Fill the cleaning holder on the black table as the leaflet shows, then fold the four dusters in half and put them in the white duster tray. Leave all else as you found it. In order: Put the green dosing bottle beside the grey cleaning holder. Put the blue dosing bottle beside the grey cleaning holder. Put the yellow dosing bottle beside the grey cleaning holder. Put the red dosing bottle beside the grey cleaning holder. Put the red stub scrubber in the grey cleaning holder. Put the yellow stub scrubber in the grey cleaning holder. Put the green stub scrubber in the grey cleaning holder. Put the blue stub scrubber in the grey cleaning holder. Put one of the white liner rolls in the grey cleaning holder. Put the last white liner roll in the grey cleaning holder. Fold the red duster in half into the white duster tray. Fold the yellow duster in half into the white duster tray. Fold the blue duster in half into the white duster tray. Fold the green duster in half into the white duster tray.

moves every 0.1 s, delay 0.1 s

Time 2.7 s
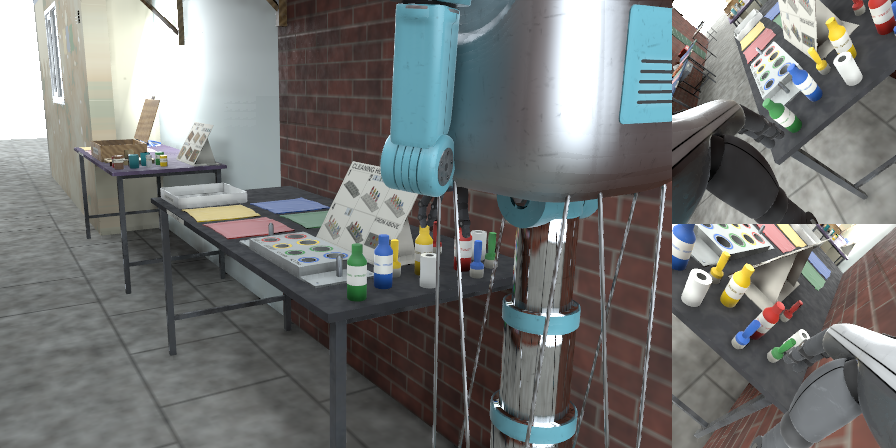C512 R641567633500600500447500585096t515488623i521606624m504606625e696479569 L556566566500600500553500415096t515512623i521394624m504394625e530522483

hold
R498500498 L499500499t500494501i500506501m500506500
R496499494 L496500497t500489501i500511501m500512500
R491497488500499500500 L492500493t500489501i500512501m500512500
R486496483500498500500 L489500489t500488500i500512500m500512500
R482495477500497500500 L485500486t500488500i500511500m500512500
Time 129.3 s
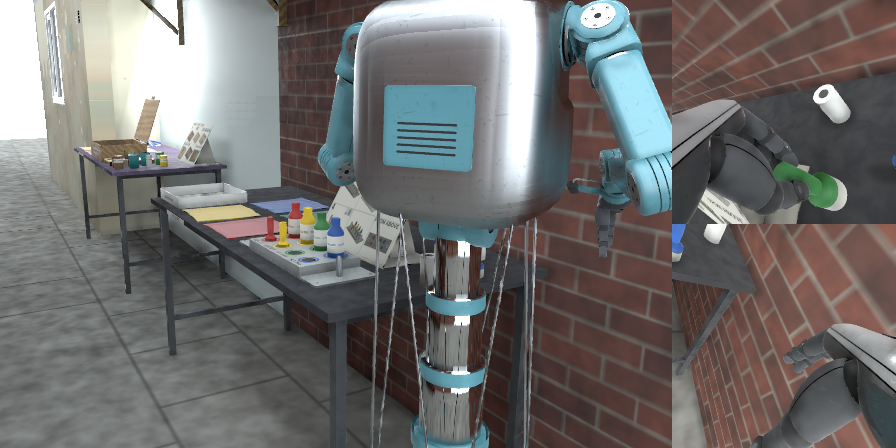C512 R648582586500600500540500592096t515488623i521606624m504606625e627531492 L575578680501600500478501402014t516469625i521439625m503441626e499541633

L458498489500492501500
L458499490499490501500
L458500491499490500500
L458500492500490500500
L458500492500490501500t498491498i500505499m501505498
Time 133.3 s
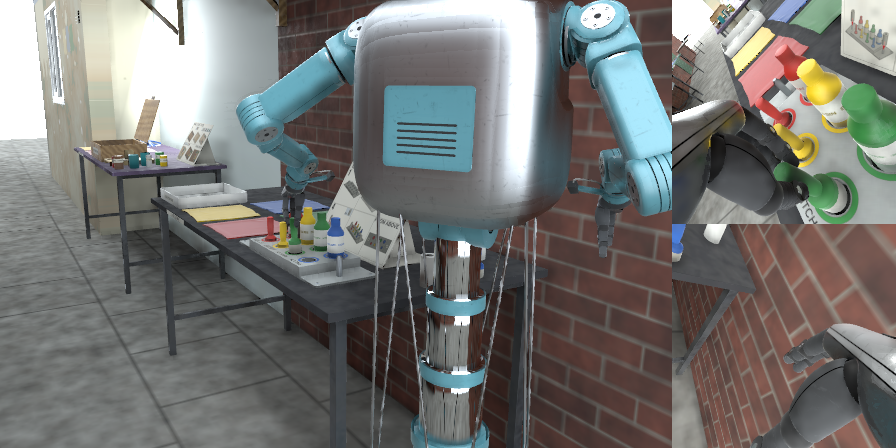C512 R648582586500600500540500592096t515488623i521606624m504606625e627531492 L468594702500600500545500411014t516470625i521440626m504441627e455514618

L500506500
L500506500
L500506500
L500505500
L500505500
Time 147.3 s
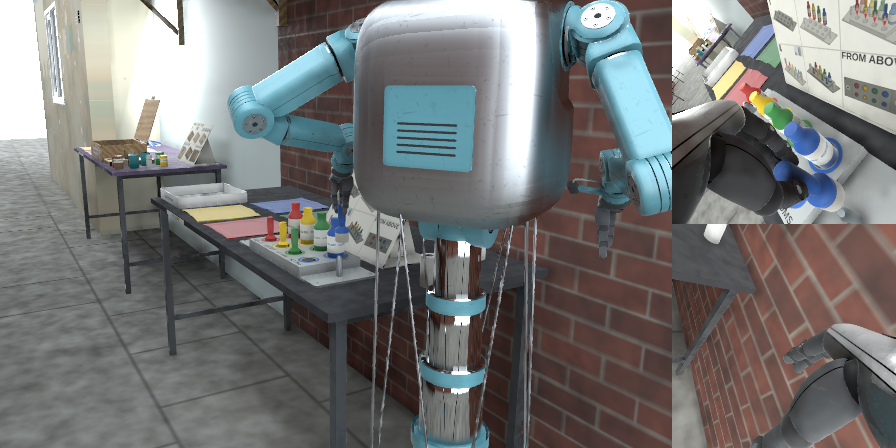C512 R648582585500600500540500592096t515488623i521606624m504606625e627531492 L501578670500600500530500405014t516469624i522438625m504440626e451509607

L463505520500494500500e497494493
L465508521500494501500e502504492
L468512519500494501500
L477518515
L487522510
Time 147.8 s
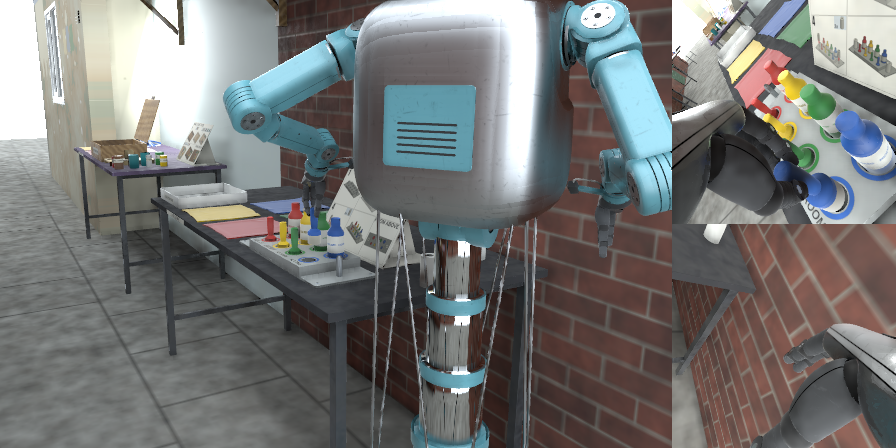C512 R648582585500600500540500592096t515488623i521606624m504606625e626531492 L482582680500600499540499408014t516469624i522438625m504440626e449506604

L494519506
L498513503
L500507500
L500502500
hold
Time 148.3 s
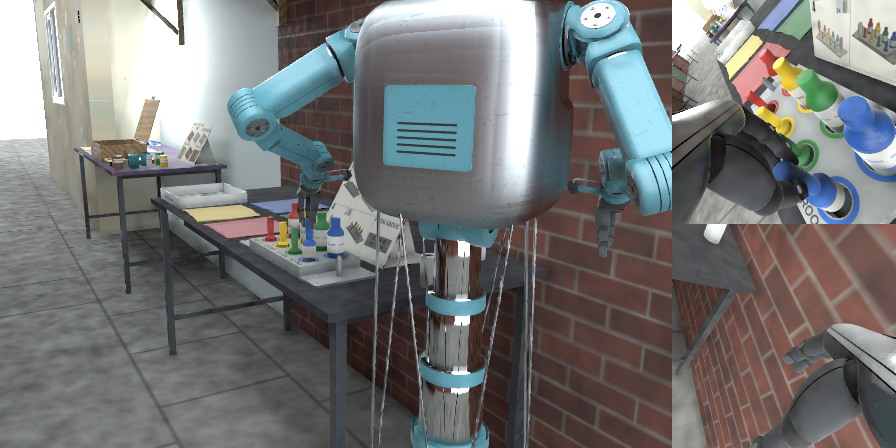C512 R648582586500600500540500592096t515488623i521606624m504606625e626531492 L480590683500600500540500408014t516469624i522438625m504440626e451510606

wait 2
L500502499
L499504498
L499505499
L499506499
L499506499
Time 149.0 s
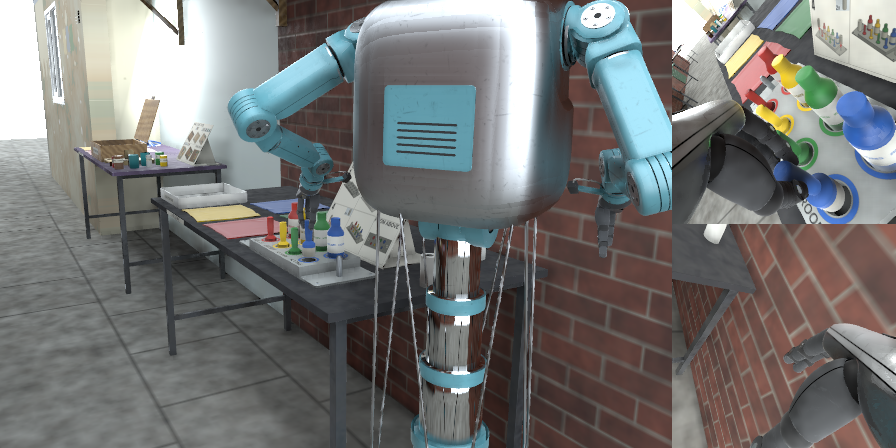C512 R648582586500600500540500592096t515488623i521606624m504606625e626531492 L480591682499600500540500408014t516469624i522438625m504440626e452511605

L499506500e501502501
L500505500e501502502
L501505500e501503501
L500506500e502503500
L500506500e502503500
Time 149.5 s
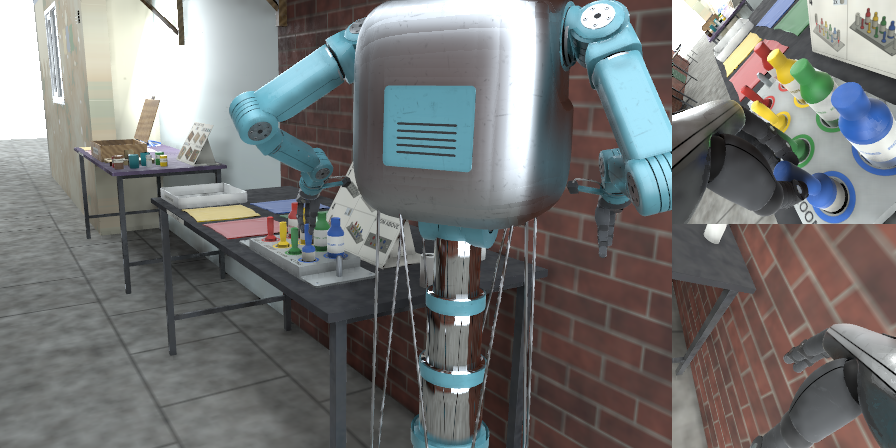C512 R648582586500600500540500592096t515488623i521606624m504606625e627531492 L479595682500600500540500408014t516469624i522438625m504440626e453513605

L500505500e502503500
L500505500e502503500
L500506500e502503500
L500506500e502503500
L500505500e502503500
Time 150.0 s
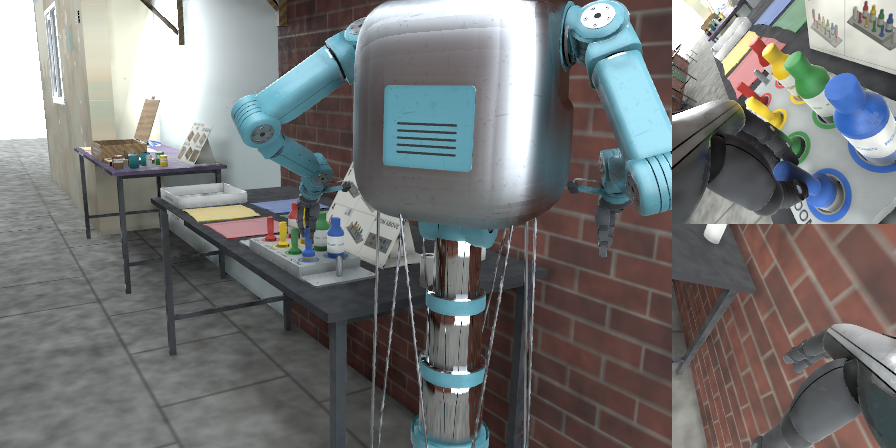C512 R648582586500600500540500592096t515488623i521606624m504606625e627531492 L479598682500600500540500408014t516469624i522438625m504440626e454514606

L500505500e502503500
L500504500e502503500
L500503500e501502500
L500503500e501502500
L500503500e501502500
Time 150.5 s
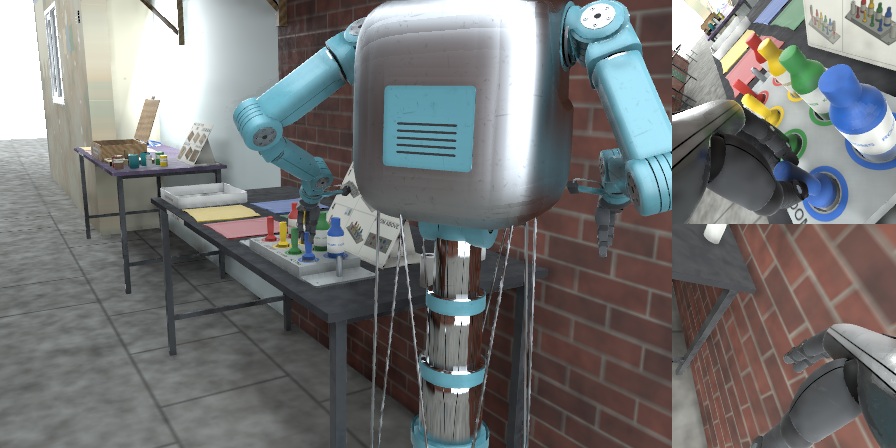C512 R648582586500600500540500592096t515488623i521606624m504606625e627531492 L479600682500600500540500408014t516469624i522438625m504440626e455516606

L500502500e501501500
L500502500500499500500e501501500
L500502500
L500503499
hold
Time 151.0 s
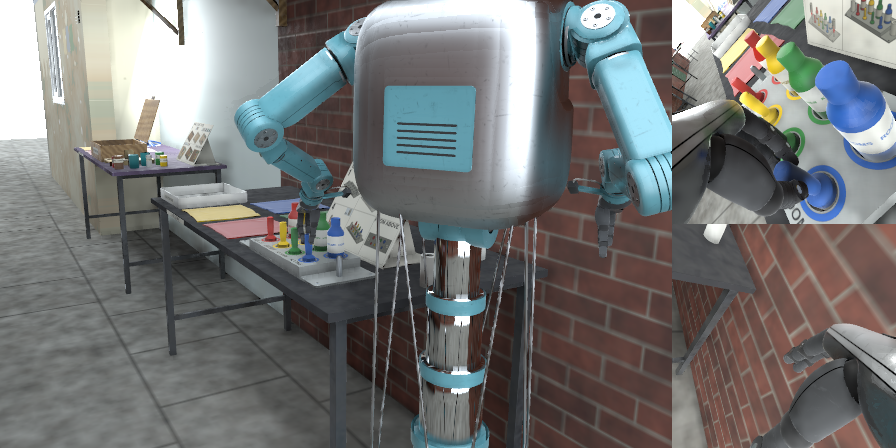C512 R648582585500600500540500592096t515488623i521606624m504606625e627531492 L479601682500600500541500409014t516469624i522439625m504440625e455517606

L500500500
hold
hold
hold
hold
hold
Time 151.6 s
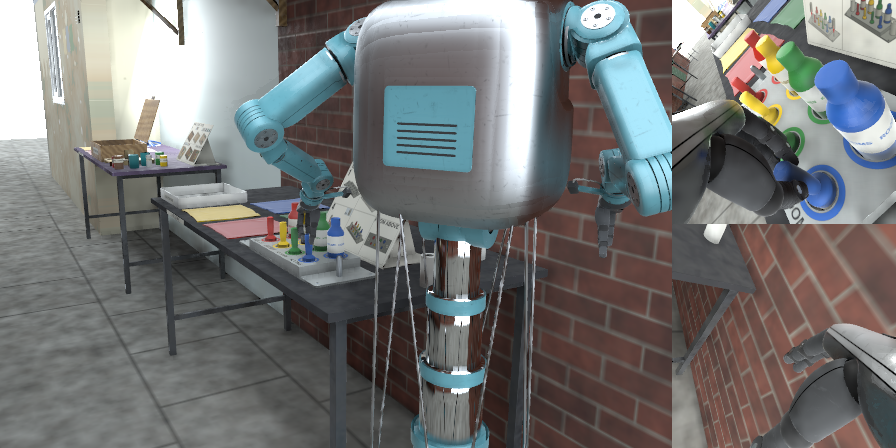C512 R648582585500600500540500592096t515488623i521606624m504606625e627531492 L480602682500600500541500409014t516469624i522439625m504441625e455517606

Lt501493498i499504499m500503499
L499500500t500498500i500501500m500501500
Lt500501500i500499500m500499500
Lt500501500i500499500m500498500
Lt500502500i500498500m500498500
Lt500502500i500497500m500497500
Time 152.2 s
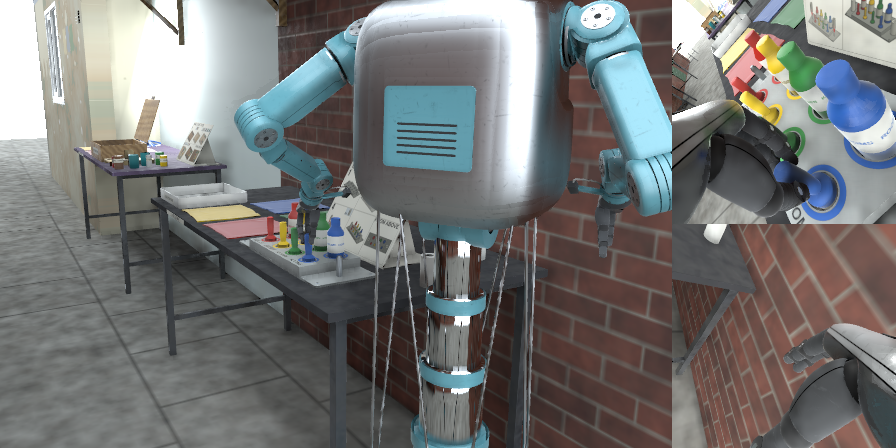C512 R648582586500600500540500592096t515488623i521606624m504606625e627531492 L479601682500600500541500409018t516471625i522437625m504439626e455517606

Lt500506500i500493500m500492500
Lt500511500i500488500m500487500
Lt499511500i500488500m500486500
hold
hold
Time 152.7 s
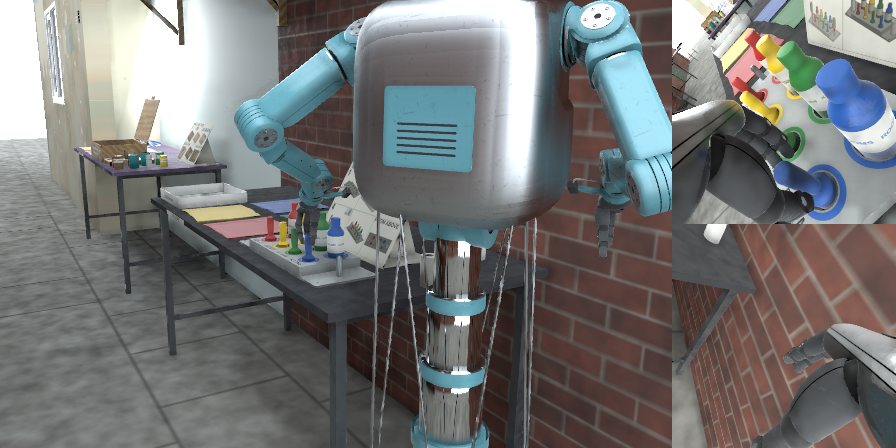C512 R648582586500600500540500592096t515488623i521606624m504606625e627531492 L479602682500600500541500409042t515482625i522424625m504425626e455517606

hold
hold
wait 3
L501495500
L501488499
L500479499
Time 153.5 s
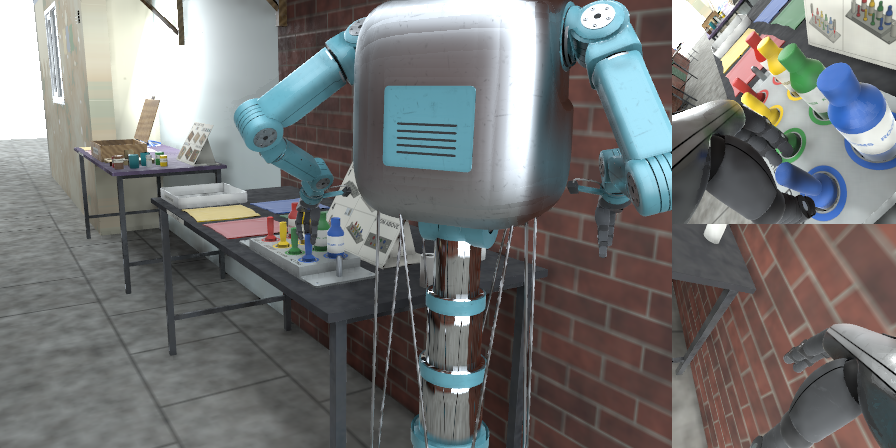C512 R648582586500600500540500592096t515488623i521606624m504606625e627531492 L479600682500600500541500409047t515484625i522422625m504422626e455516606

L501472499
L505465497
L511463493500501500500t500502500i499498501m500498500e489481497
L522474486500504500500t500508500i499493501m500493500e493488495
L533487480500508500500t500513500i500488500m500488500e499498495
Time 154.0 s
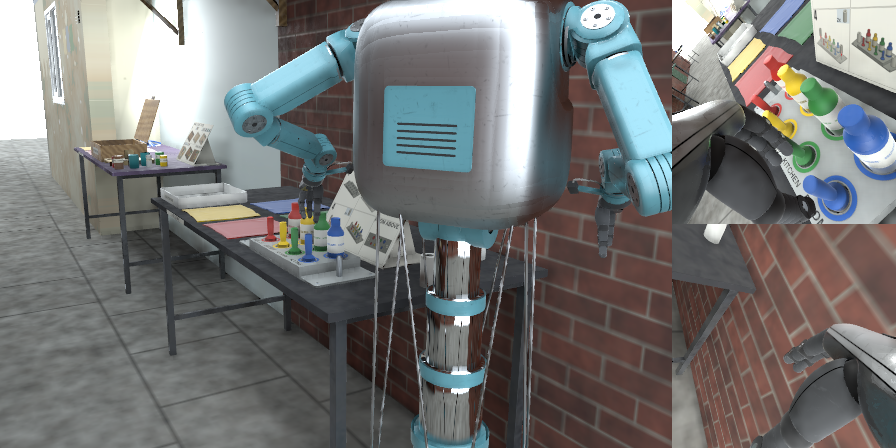C512 R648582586500600500540500592096t515488623i521606624m504606625e627531492 L483583680500600500539500408049t515485625i521421626m504421626e450508604

L538495477500509500500t500512500i500489500m500489500e504506495
L540499477500508499500i500493499e507512496
L541501479500507499500e509516498
L541503481500507500500e512519501
L542504483500508500500e515522502
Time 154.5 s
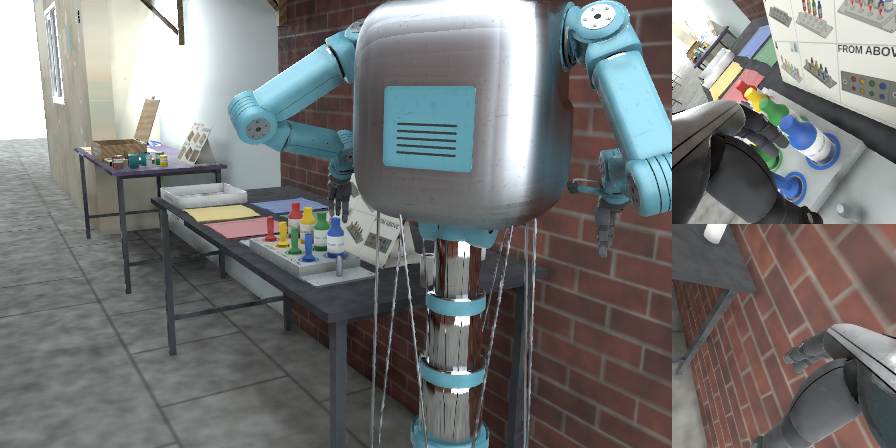C512 R648581586500600500540500592096t515488623i521606624m504606625e627531492 L504581668500600501525501403074t515498625i521409625m504409626e452512601

L542505485499508499500e517524503
L543506487499508499500e520525504
L543506488500508500500e523526503
L543507488500508500500e526526502
L543507487500507500500e527525501
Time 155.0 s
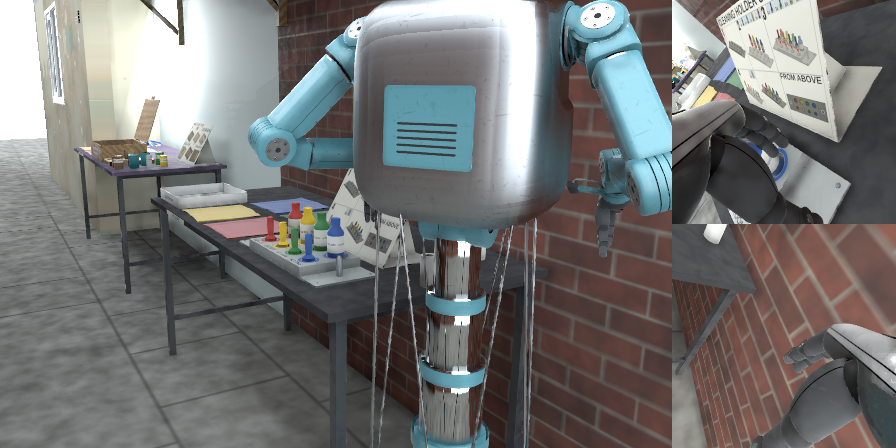C512 R648582586500600500540500592096t515488623i521606624m504606625e626531492 L527584660500600501511501401074t515498625i521409625m504409626e463525603

L543507487500507499500
L543507488499508499500
L543509488499508500500
L541510489500507500500
L535513491
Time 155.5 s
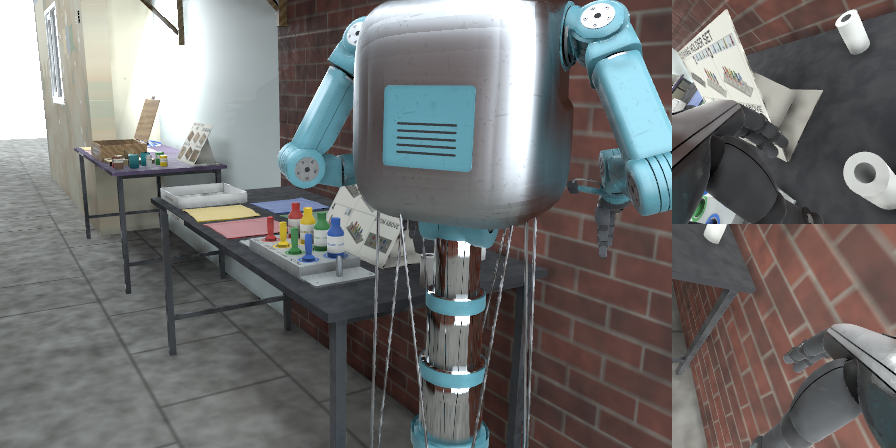C512 R648582586500600500540500592096t515488623i521606624m504606625e626531492 L551589654499600500497500400074t515498625i521409625m504409626e479538603

L527515493
L519513495500501499500e515507501
L512509497
hold
L501501499
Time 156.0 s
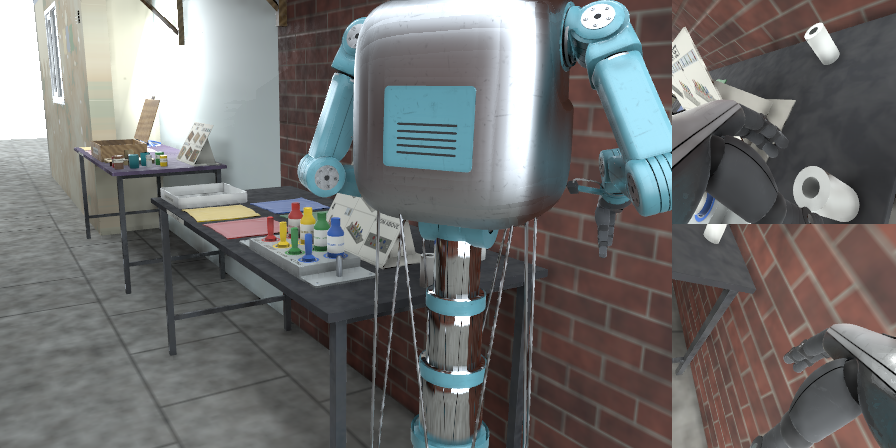C512 R648582586500600500540500592096t515488623i521606624m504606625e627531492 L562595651500600501494501400074t515498625i521409625m504409626e490544603

hold
hold
L500503500
L499506500
L499510500
L500514500
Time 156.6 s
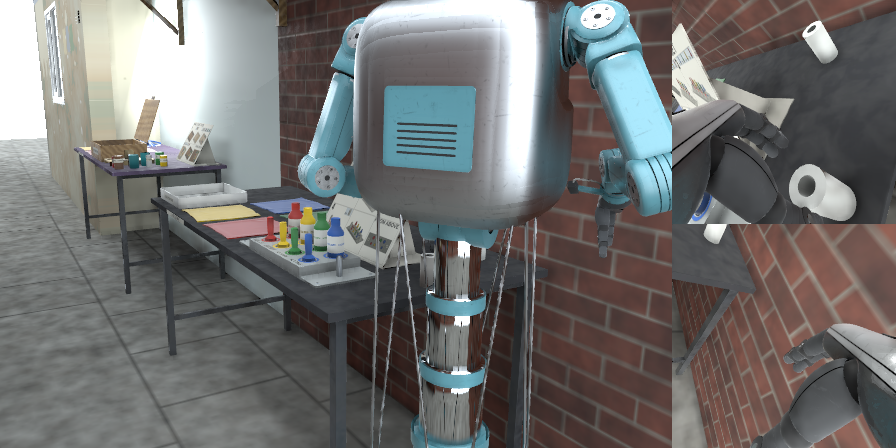C512 R648582586500600500540500592096t515488623i521606624m504606625e627531492 L562597651500600500494501400074t515498625i521409625m504409626e491544602

L500515500499499500500
L500515500
L499515500
L500514500
L500511500
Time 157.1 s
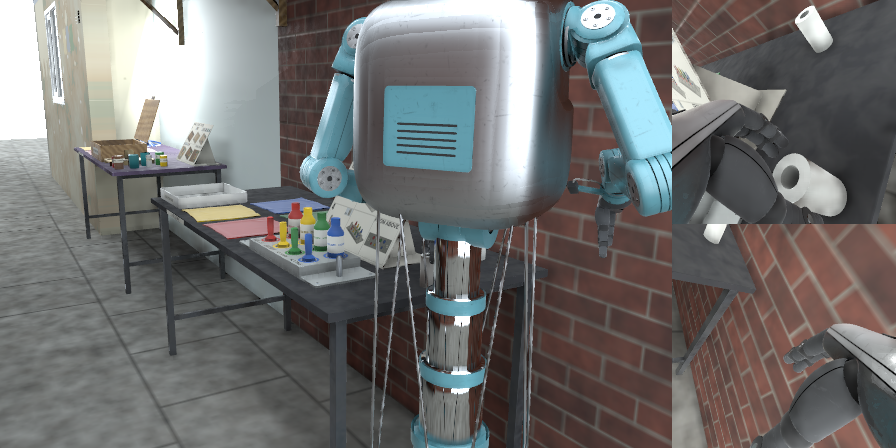C512 R648582586500600500540500592096t515488623i521606624m504606625e627531492 L562605651500600500495500400074t515498625i521409625m504409626e492544602

L500507500
L500504500
hold
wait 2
Lt500496500i500506501m500505500
hold
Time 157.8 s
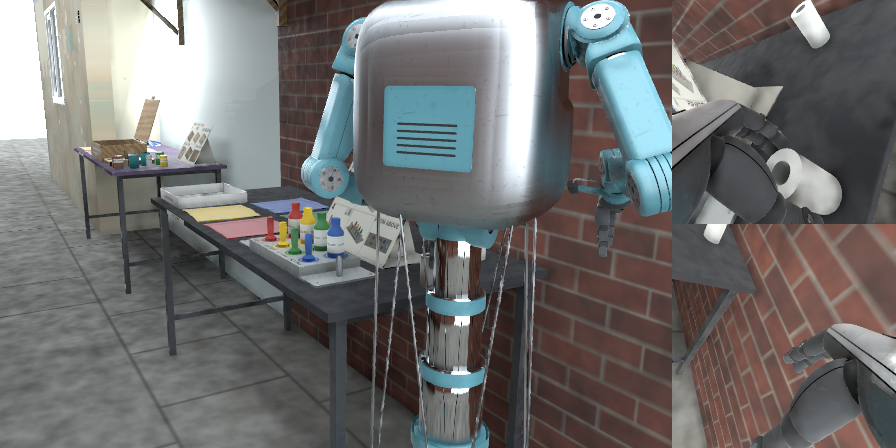C512 R648582586500600500540500592096t515488623i521606624m504606625e627531492 L562608651500600500495500400074t515498625i521409625m504409626e493544602

Li500505500
Lt500497500i500503500m500505500
Lt500497500i500503500m500505500
Lt500497500i500504500m500505500
Lt500497500i500504500m500505500
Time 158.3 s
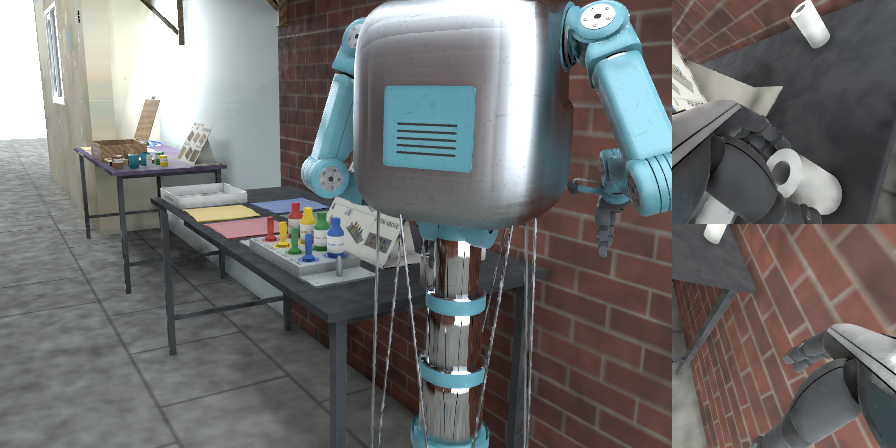C512 R648582586500600500540500592096t515488623i521606624m504606625e627531492 L562608651500600500495500400062t515493625i521416626m504416626e493544602

Lt500496500i500504500m500506500
Li500505500m500506500
Lt500496500i500505500m500506500
Lt500496500i500505500m500506500
Lt500496500i500506500m500501500
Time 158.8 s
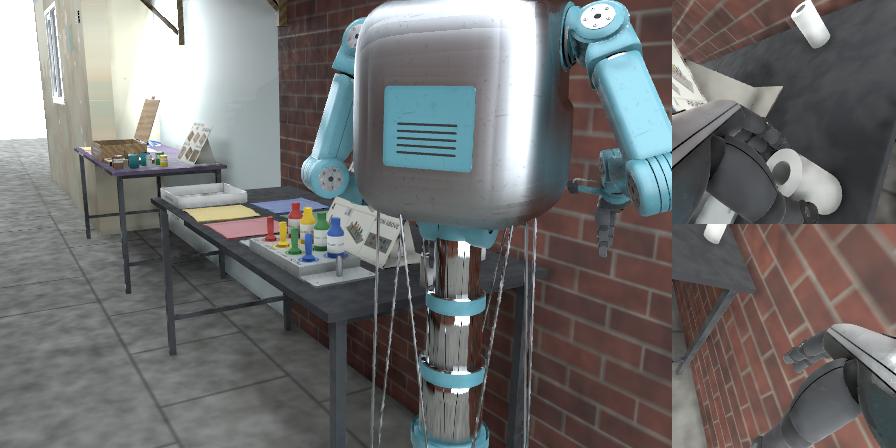C512 R648582586500600500540500592096t515488623i521606624m504606625e627531492 L562608651500600500495500400050t515489625i521423626m504424626e493544602

Lt500495500i500506500
Lt500495500i500506500
Lt500498499i500502499m500502499
Lt501495499i500505499m500504499
L500500500t501491499i500507498m500505499
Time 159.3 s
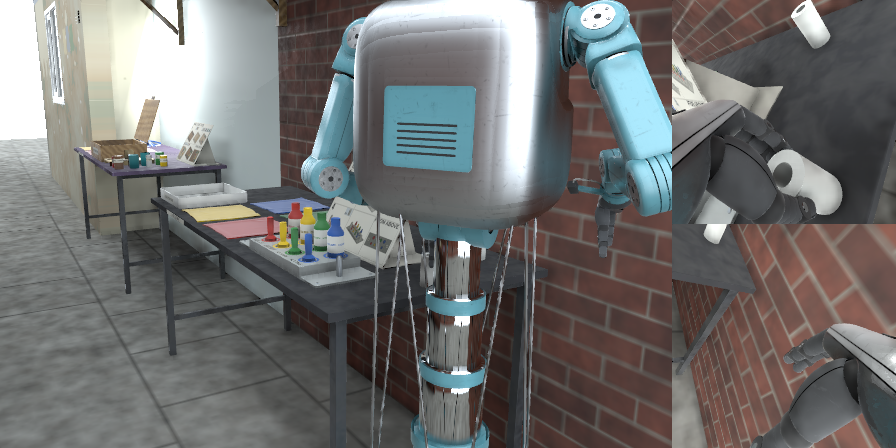C512 R648582586500600500540500592096t515488623i521606624m504606625e627531492 L562608651500600500495500400043t515485625i521428626m504426626e493544602

hold
Lt501490499i500508499
hold
hold
Lm501503499
hold
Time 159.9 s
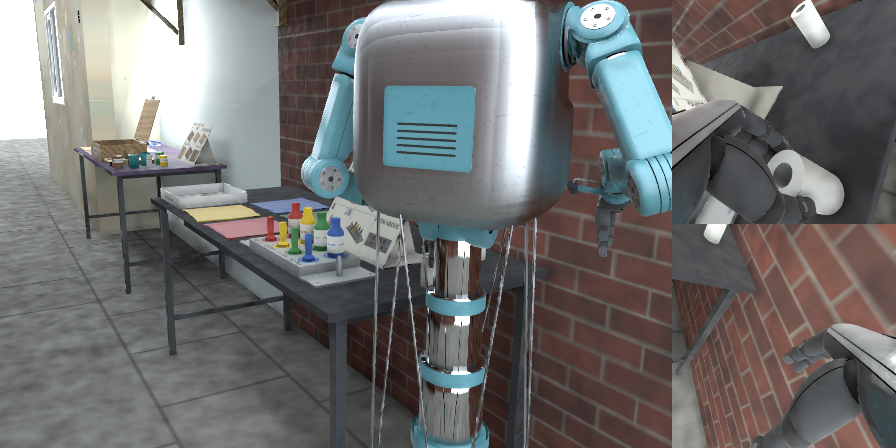C512 R648582586500600500540500592096t515488623i521606624m504606625e627531492 L562608651500600500495500400041t515484624i521429626m504429625e493544602

hold
L499495501
L499490501
L498484501
L496478502e493497504
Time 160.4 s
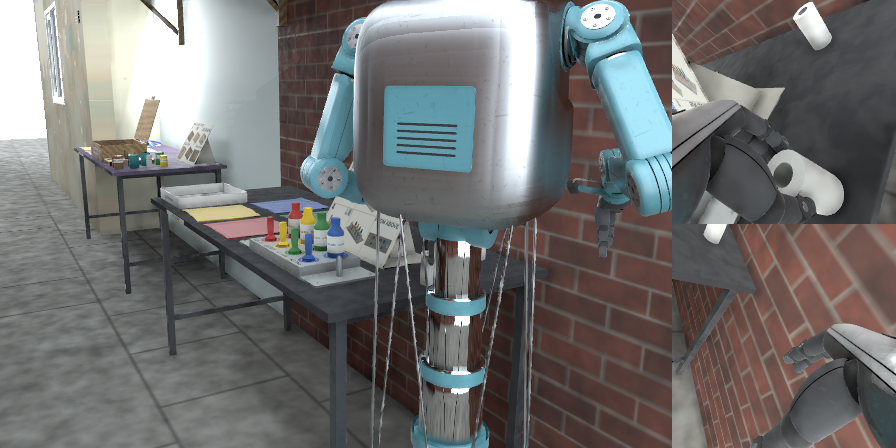C512 R648582586500600500540500592096t515488623i521606624m504606625e627531492 L562606651500600500495500400041t515485624i521429626m504429625e492544602

L493473503e490496505
L489470504e488495504
L481473505500498501500e484494502
L475478507500496500500e481491501
L470485508500494500500e478489499
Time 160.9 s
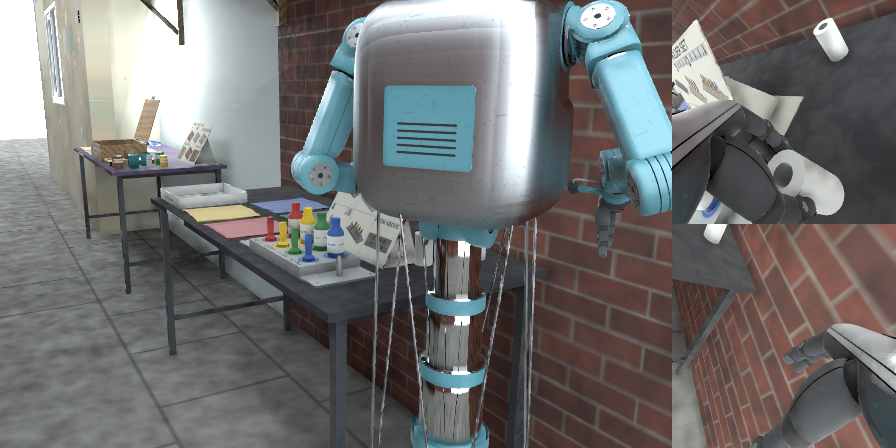C512 R648582586500600500540500592096t515488623i521606624m504606625e627531492 L556592653500600500496500400041t515485624i522429626m504429625e486542603

L467490508500494500500e476487499
L466493508500494501500e475485499
L466493508500494501500e476484499
L466493508501494500500e476482499
L466493508501495500500
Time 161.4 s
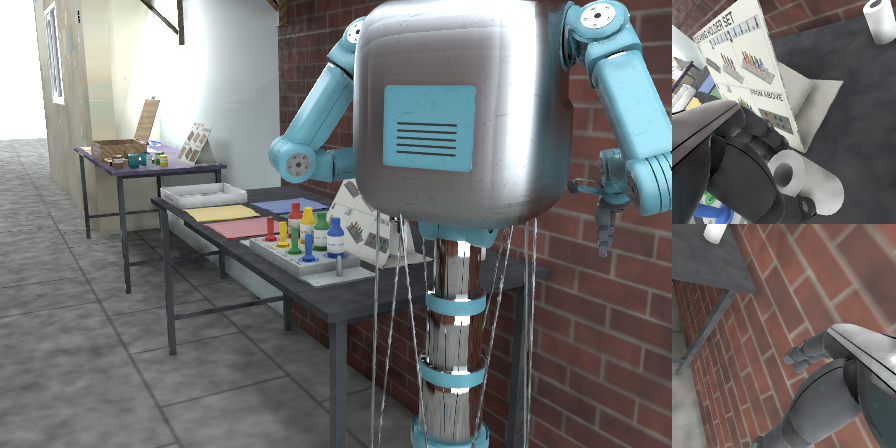C512 R648581586500600500540500592096t515488623i521606624m504606625e627531492 L539586657500600499507499400041t515485624i522429626m504429625e473534603

L466493508500494500500
L466494508500493501500
L466496508500494501500
L466497508500494501500
L466499509501493500500e483479498
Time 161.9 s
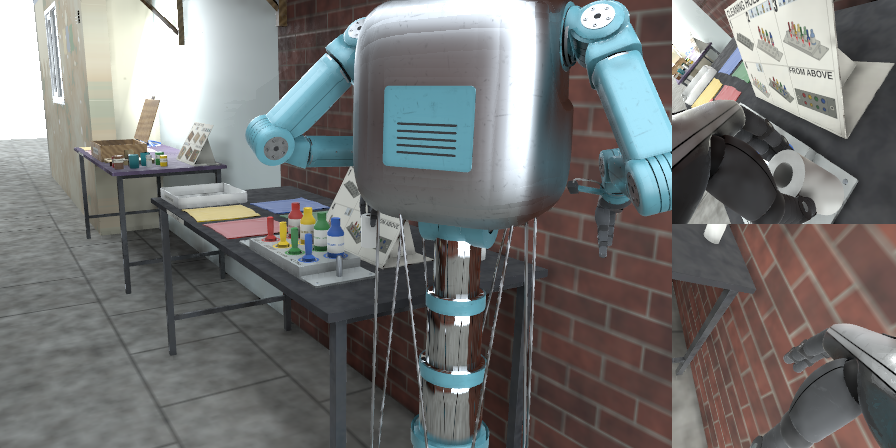C512 R648582586500600500540500592096t515488623i521606624m504606625e627531492 L520583661500600500518500402041t515485624i522429626m504429625e461523601

L466501509501493500500
L471505508500494501500
L478508506500496501500
L487509503
L493508501500499500500
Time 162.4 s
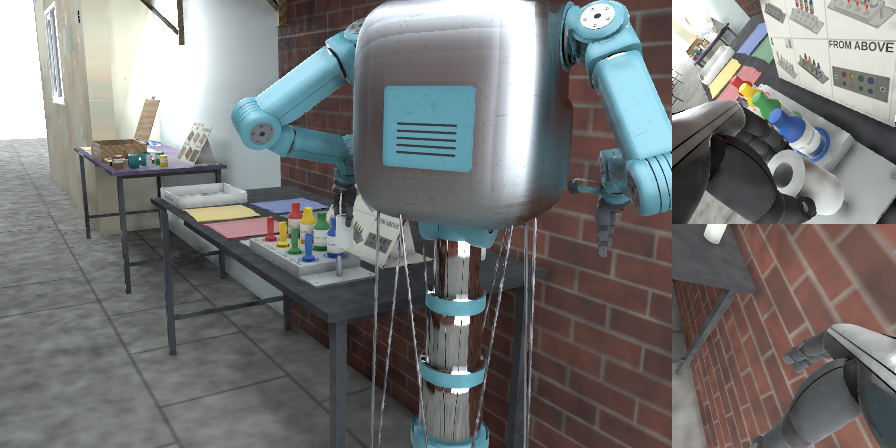C512 R648582586500600500540500592096t515488623i521606624m504606625e627531492 L504584666500600500528500404041t515485624i522429626m504429625e454515600

L497505500t502490499i499507498
hold
hold
hold
L500501501
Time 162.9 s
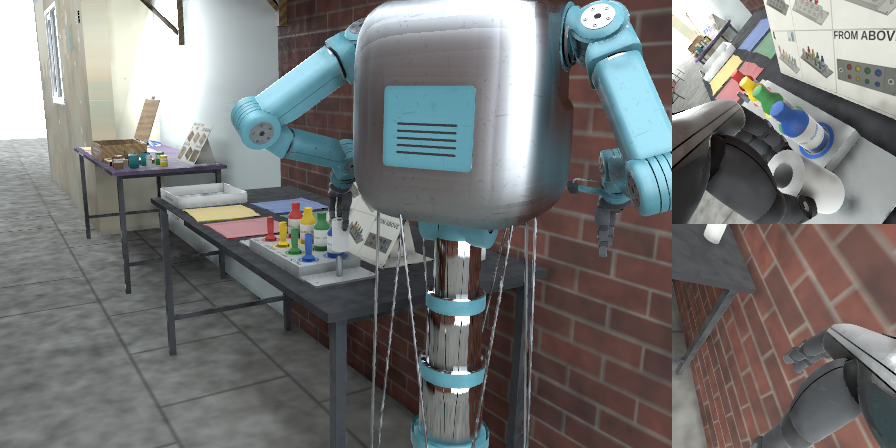C512 R648582586500600500540500592096t515488623i521606624m504606625e627531492 L502587666500600500529500404041t516485624i521429625m504429625e454515599

L499503501
L499504500
L499505500
L499506500
L500506500
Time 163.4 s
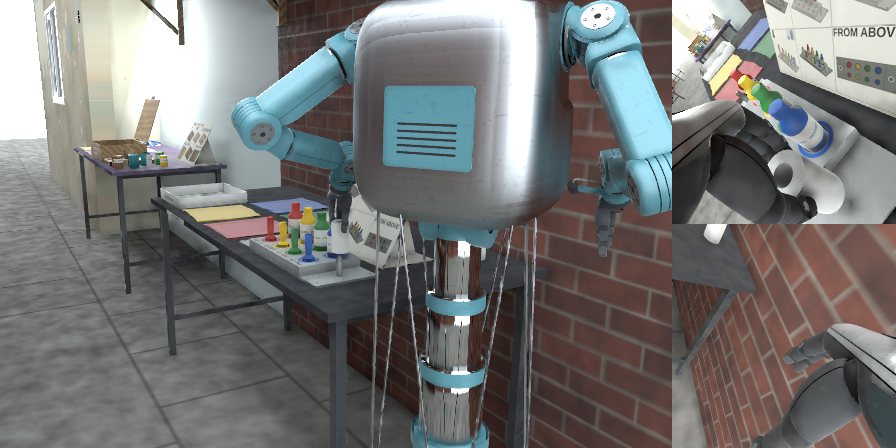C512 R648582586500600500540500592096t515488623i521606624m504606625e627531492 L502589666500600500529500404041t516485624i521429625m504429625e455515599

L500505500
L500505501
L500505500
L500505500
L500506500
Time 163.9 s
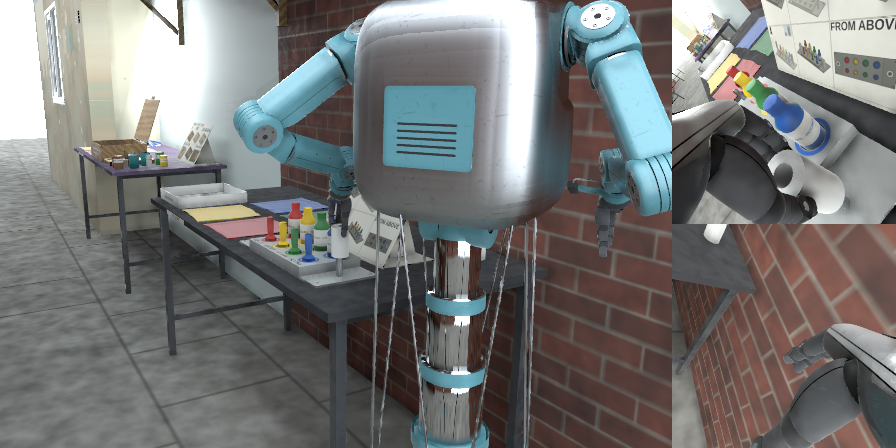C512 R648582586500600500540500592096t515488623i521606624m504606625e627531492 L502592666500600500529500404041t516485624i521429625m504429625e456517598

L500506500t500489499
L500505500
L500505500e500501503
L500505500
L500505500
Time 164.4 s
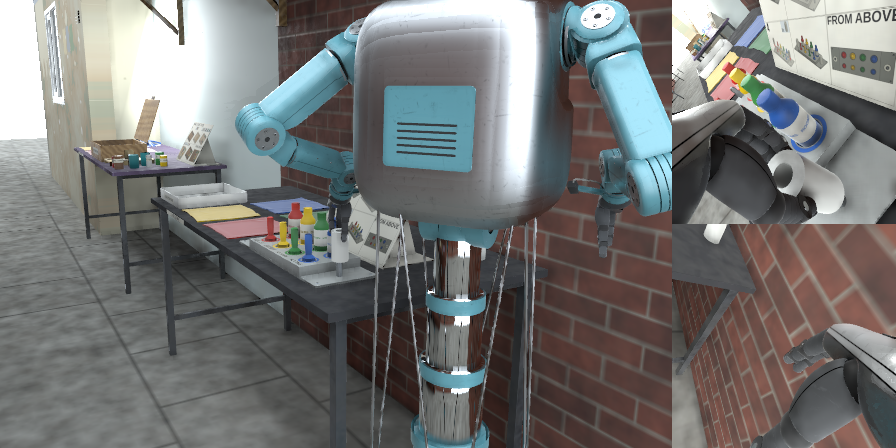C512 R648582586500600500540500592096t515488623i521606624m504606625e627531492 L502595666500600500529500404041t516484625i521429625m504429625e457518599

L500506500
L500506500
L500505500
L500505500
L500505500
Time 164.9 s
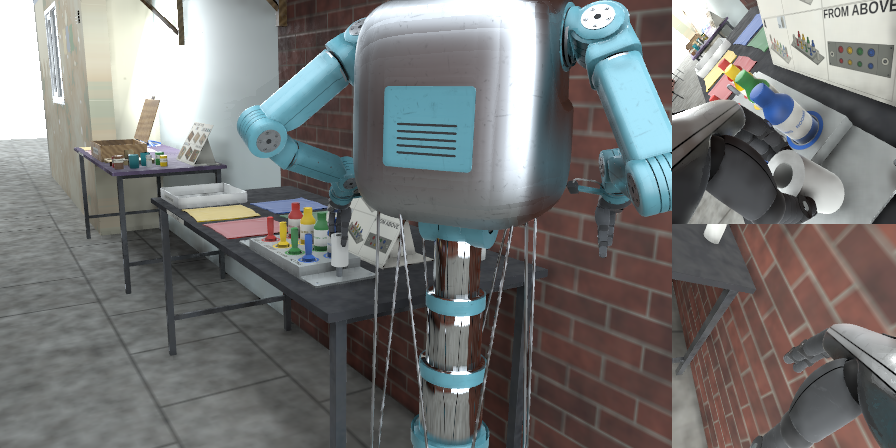C512 R648582586500600500540500592096t515488623i521606624m504606625e627531492 L502598666500600500529500404041t516484625i521429625m504429625e458520599

L500505500
L500506500
L500506500
L500505500
L500505500
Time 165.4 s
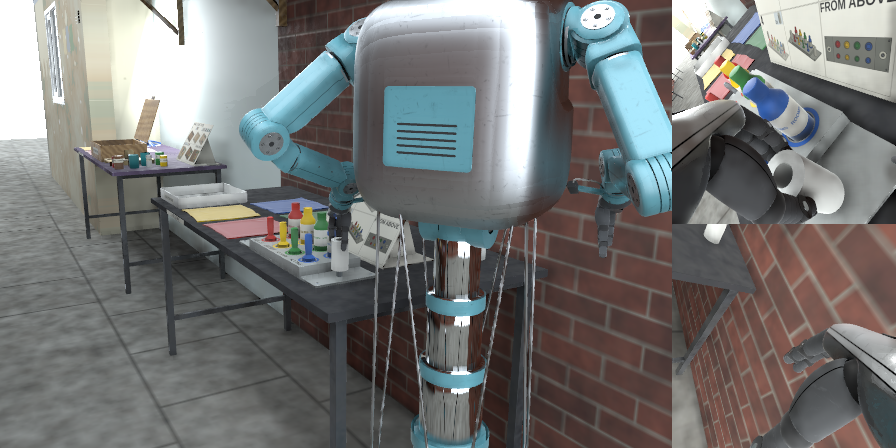C512 R648582586500600500540500592096t515488623i521606624m504606625e627531492 L501601666500600500529500404041t516484625i521429625m504429625e459521598

L500505500
L500505500
L500505500
L500504500t499490499
L500503500
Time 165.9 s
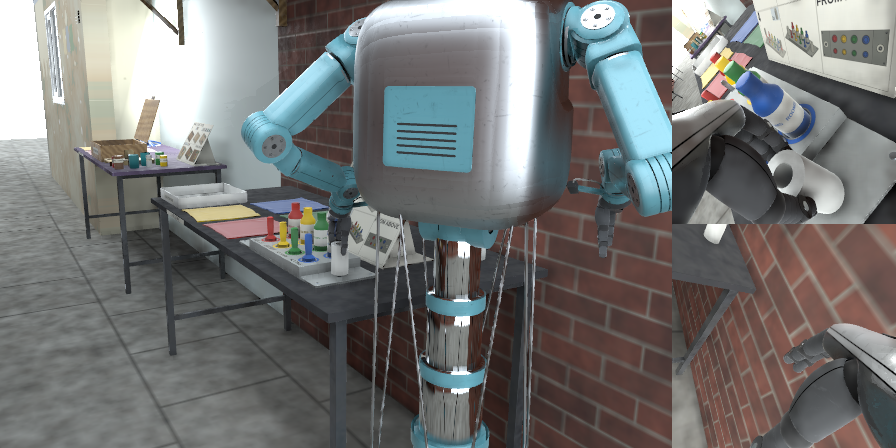C512 R648582586500600500540500592096t515488623i521606624m504606625e627531492 L502604666500600500529500404041t516484625i521429625m504429625e460523598

L500502500
L500502499
L500502499
L500502500
L500502501
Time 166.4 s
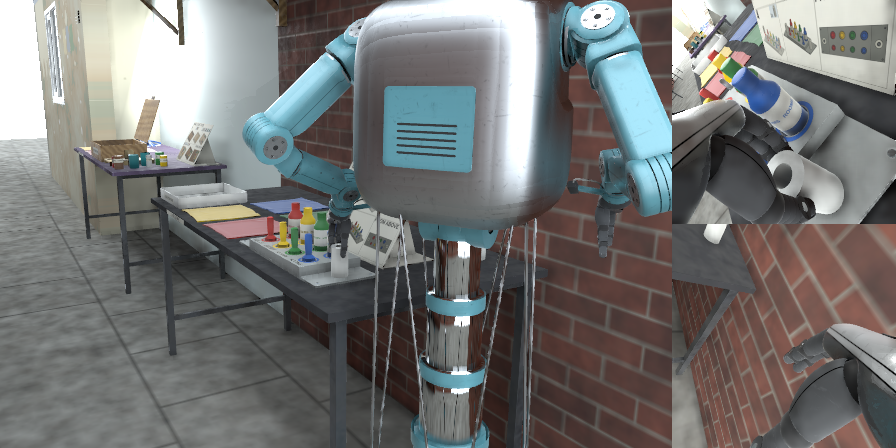C512 R648582586500600500540500592096t515488623i521606624m504606625e627531492 L501606666500600500529500404041t515485625i521429625m504429625e461523598

L500502500t502490499i500507499m500503500
L500503500
L500500500
hold
hold
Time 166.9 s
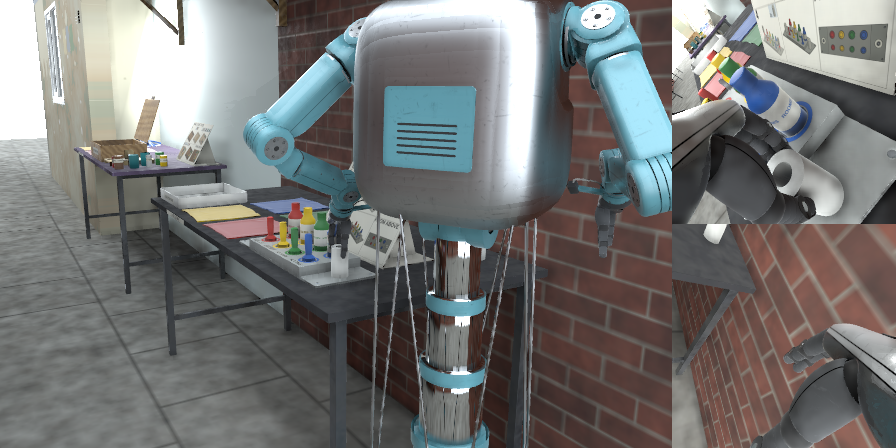C512 R648582586500600500540500592096t515488623i521606624m504606625e627531492 L502606666500600500529500404041t515484625i521429626m504429625e461524598

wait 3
Lt501492499i500506499m500502499
Lt500497500i500502500m500501500
Lt500501500i500499500m500499500
Lt500501500i500499500m500499500
Lt500502500i500498500m500498500
Lt500502500i500498500m500497500
Lt500505500i500494500m500494500
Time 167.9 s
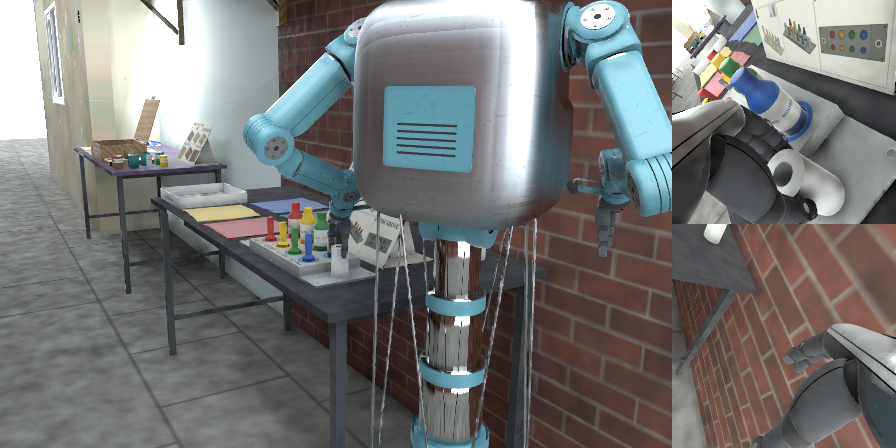C512 R648582586500600500540500592096t515488623i521606624m504606625e627531492 L502606666500600500529500404045t515486625i522426626m504427626e461524598

Lt500509500i500488500m500488500
Lt500507500i499489500m500489500
Lt500503500
hold
Lt500499500
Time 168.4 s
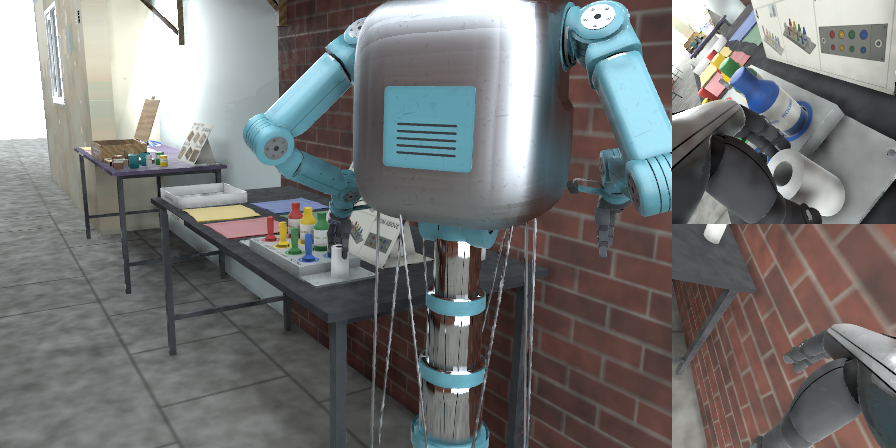C512 R648582586500600500540500592096t515488623i521606624m504606625e627531492 L502606666500600500529500404065t515493625i521414626m504414626e461524598

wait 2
L500494499
L500488499
L500479499
L503472499
L512469499500502500500
